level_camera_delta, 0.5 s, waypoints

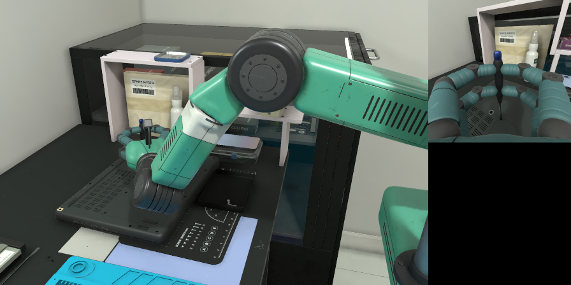R -170 373 808, -27 -1 96, 96 1 27, 5, tips 19 -11 130, 18 10 130, -18 10 129, -18 -12 130. Camera 1280, 0 44 90, 100 0 0

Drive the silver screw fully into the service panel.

R503502500500540499495t500510493i499481487m499481487r499521485
